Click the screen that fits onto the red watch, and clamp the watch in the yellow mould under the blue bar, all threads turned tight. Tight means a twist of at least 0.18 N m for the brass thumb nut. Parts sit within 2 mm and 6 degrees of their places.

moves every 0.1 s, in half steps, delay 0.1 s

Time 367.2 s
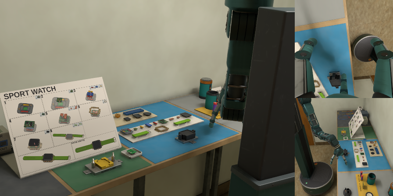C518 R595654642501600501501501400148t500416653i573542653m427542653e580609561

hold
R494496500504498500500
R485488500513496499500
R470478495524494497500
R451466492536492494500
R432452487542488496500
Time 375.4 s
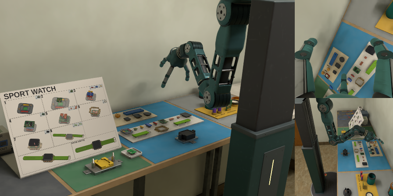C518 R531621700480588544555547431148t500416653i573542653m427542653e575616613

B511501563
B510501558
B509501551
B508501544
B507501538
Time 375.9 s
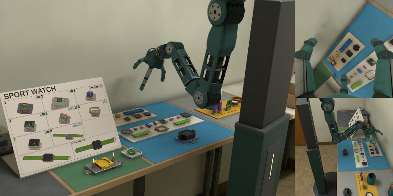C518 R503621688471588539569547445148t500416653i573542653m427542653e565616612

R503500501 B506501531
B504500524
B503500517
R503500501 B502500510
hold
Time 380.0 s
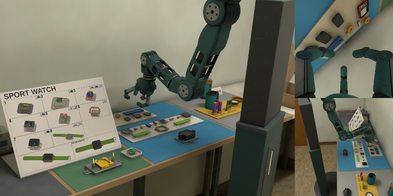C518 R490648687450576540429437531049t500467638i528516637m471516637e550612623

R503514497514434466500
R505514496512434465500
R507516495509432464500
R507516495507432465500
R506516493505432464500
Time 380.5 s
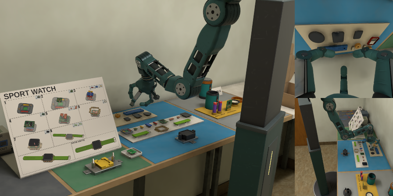C518 R492653686458589519411464471049t500467638i529517637m471517637e546611624

R508518493504434462500
R509516494502434462500
R508516493500434463500
R508514493499442466500
R507512495499450470500
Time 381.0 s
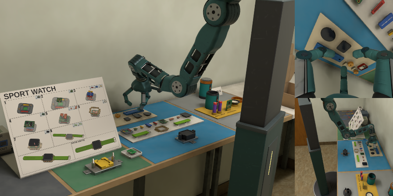C518 R495658683485599502439492421049t500467638i529517637m471517637e542609625

R504508498500464478500
R504504498501478487500
R501502497500490494500
hold
hold
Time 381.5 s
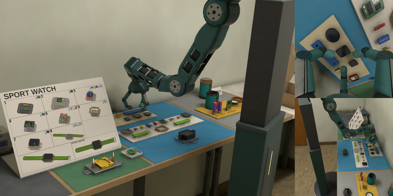C518 R496659683500600500460500408049t500467638i529517637m471517637e540608625

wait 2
R501508502
R501518502
R499526503
R499530503
R499526503503500501500
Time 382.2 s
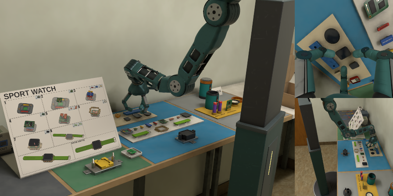C518 R496663683500600500459500409049t500467638i529517637m471517637e540608625

R500522500
R499518498500500500500
R500512500
hold
hold
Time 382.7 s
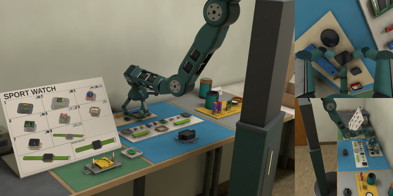C518 R496669683500600500459500409049t500467638i529517637m471517637e540608625

Rt500503499i498499499m503499499
Rt500505499i496497499m504497499
hold
Ri495497500m505497500
Rt500502500i496497500m504497500
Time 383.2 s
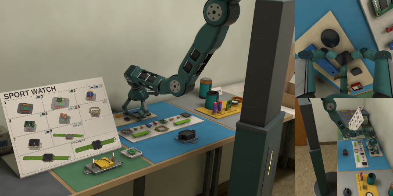C518 R496669683500600500459500409041t500471637i525514637m475514637e540608625

Rt500507500i496497500m504497500
Rt500502499i499499499m501499499
Rt500503498i497498498m504498498
Ri497498497m505497496
Rm505497497
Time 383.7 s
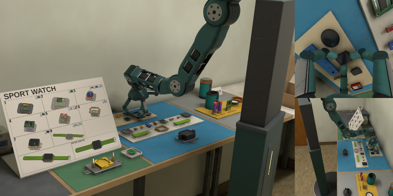C518 R496669683500600500459500409035t500473637i522513636m477513637e540608625

hold
Rm504498498
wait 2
R497498499
R495492498
R481484495502504504500
R466478490505506507500
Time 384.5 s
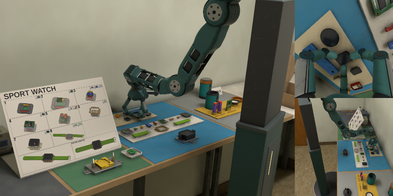C518 R495668683500600500459500409035t500473636i522513636m477513636e540608625

R445476481506508509500
R426476472505510511500
R413482462500508506500
R409488457498504501500
R418492458496500495500
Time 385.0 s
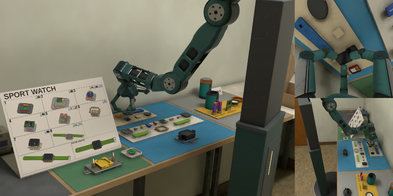C518 R476662676493600504452500412035t500473636i522513636m477513636e527603625

R432496461494496491500
R453498469494496491500
R472500479497496493500
R487500490
hold
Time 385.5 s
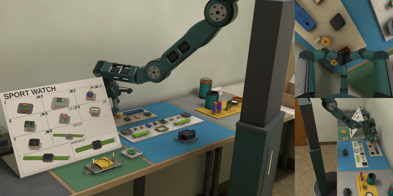C518 R463661667500600500454500411035t500473636i522513636m477513636e515594625

R500500500
hold
Ri497499499m504497498
hold
hold
R500506500500498500500
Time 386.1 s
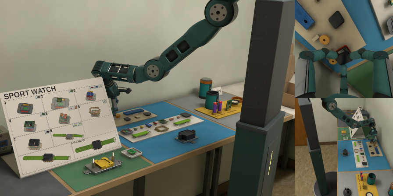C518 R462661667500600500455500411035t500473636i522513636m477513636e514593625

R500512500
R500520500500498500500
R498524501500496500500
R498522501
R500516500
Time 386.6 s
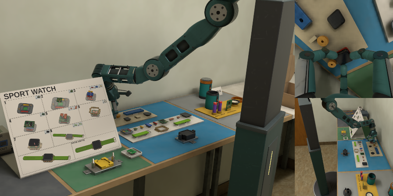C518 R462666667500600500457500410035t500473636i522513636m477513636e513592626

R500510500
R500506500i498500499m503498498
Rt500501500i499500500m501499500
Rt500499500i501500500m499500500
Rt500498500i501501500m499501500
Rt500497500i502501500m498501500
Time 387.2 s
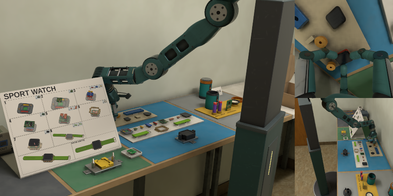C518 R462668667500600500457500410036t500473636i522513636m477513636e513591626

R500502500t500497500i503502500m497502500
Rt500496500i504502500m496502500
hold
Rt500499500m497502501
Ri501501500m499501500
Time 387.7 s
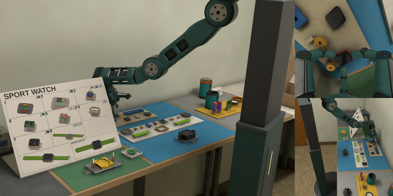C518 R462668667500600500457500410046t500468636i526515636m473516636e513592626

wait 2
R500492500t500505500i495497500m505497500
R500484500t500510500i490494500m509495500
R501488502500502500500t500511500i490494500m510494500
R499496503500506500500t500510500i491495500m510494500
R499500503500508500500t500507500i496497500m504498500
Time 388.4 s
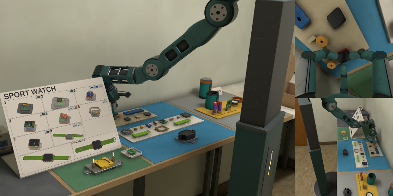C518 R462666667500600500457500410029t500477636i519511636m480512636e513592626

R498500501500506500500t500501500i497498500m504498500
R500500500500506500500t500502500
R500500500500506500500t500499499i498499499m502499499
R500504500500504500500t500502498i495497497m504497497
R500508500t500499500i499500500m501500500
